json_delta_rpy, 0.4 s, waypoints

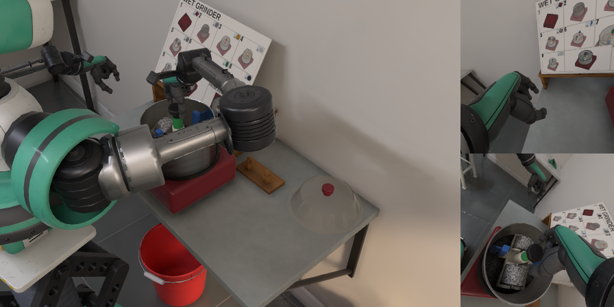R 481 7 266, 0 -1 -100, 39 92 -1, 34, tips 15 13 125, 16 81 125, 6 44 74, -10 40 66, -21 39 59. L 526 320 196, 31 -29 -91, -92 -33 -20, 24, tips 15 -20 124, 15 -74 125, 6 -43 74, -10 -41 66, -21 -39 60. Base. Camera -285 -747 1050, 60 45 -67, 60 -80 0

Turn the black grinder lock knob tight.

{"right": {"position": {"x": 1.2, "y": 0.1, "z": 0.7}, "rotation": {"roll": 0.7, "pitch": 0.3, "yaw": 44.7}, "thumb": {"thumb_x": -0.4, "thumb_y": -0.7, "thumb_z": 0.0}, "index": {"index_x": 0.0, "index_y": -0.2, "index_z": 0.0}, "middle": {"middle_x": 0.0, "middle_y": 0.0, "middle_z": 0.1}, "ring": {"ring_x": -0.1, "ring_y": 0.0, "ring_z": -0.6}, "little": {"little_x": 0.7, "little_y": -0.3, "little_z": -0.8}}, "left": {"position": {"x": 0.3, "y": 0.1, "z": -0.3}, "thumb": {"thumb_x": 0.1, "thumb_y": 0.2, "thumb_z": 0.0}, "index": {"index_x": -0.1, "index_y": 0.6, "index_z": 0.0}, "middle": {"middle_x": 0.0, "middle_y": -0.1, "middle_z": 0.2}, "little": {"little_x": 0.2, "little_y": 0.0, "little_z": 0.1}}, "base": {"forward": 0.0, "left": -0.1, "turn_left": 0.0}}
